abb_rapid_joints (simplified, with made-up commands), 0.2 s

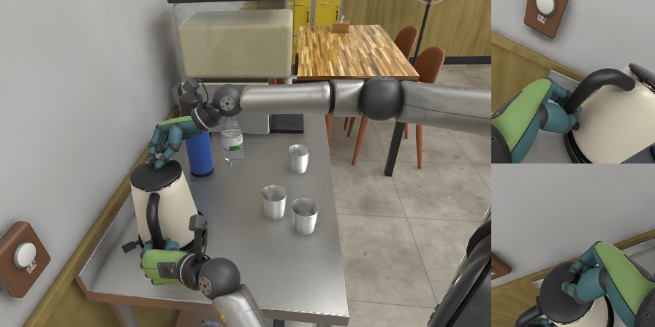R joints 83 -3 -81 44 92 -34 49, 707 220 1084, -15 76 -63, 99 17 -3, 6, tips 18 27 124, 16 54 125, 7 44 68, -10 40 59, -21 40 54. L joints 3 14 -1 112 -11 -47 99, 606 292 947, 81 -40 -43, -45 -90 -1, 0, tips 16 -44 122, 23 -51 125, 5 -48 122, -10 -42 57, -22 -41 52. Camera 85 456 1515, 63 -51 -58, -66 -75 -5
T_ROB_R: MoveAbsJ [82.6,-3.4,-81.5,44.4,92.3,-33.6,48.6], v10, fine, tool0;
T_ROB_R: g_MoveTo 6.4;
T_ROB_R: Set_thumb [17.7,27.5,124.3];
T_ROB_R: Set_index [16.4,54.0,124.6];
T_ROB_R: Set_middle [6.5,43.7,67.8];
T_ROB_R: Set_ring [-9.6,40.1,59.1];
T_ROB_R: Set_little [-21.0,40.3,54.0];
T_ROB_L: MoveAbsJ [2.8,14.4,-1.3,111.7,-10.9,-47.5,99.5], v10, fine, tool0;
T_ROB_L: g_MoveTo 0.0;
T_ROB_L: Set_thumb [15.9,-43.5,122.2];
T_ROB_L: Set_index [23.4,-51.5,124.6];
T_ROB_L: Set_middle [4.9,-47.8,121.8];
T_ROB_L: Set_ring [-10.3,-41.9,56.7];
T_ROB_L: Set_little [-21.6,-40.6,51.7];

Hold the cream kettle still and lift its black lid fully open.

T_ROB_R: MoveAbsJ [83.3,-3.0,-80.9,44.3,92.5,-33.7,48.3], v40, fine, tool0;
T_ROB_R: g_MoveTo 0.0;
T_ROB_R: Set_thumb [20.7,68.6,104.5];
T_ROB_R: Set_index [23.2,21.0,103.9];
T_ROB_R: Set_middle [6.6,43.7,63.8];
T_ROB_R: Set_ring [-9.6,41.4,56.4];
T_ROB_R: Set_little [-21.1,40.8,51.2];
T_ROB_L: MoveAbsJ [2.1,14.6,-1.0,111.8,-10.7,-47.2,99.5], v20, fine, tool0;
T_ROB_L: Set_thumb [19.7,-74.8,104.6];
T_ROB_L: Set_index [18.6,-33.8,116.3];
T_ROB_L: Set_middle [5.0,-36.2,114.2];
T_ROB_L: Set_ring [-10.6,-42.2,56.4];
T_ROB_L: Set_little [-21.2,-40.6,51.6];
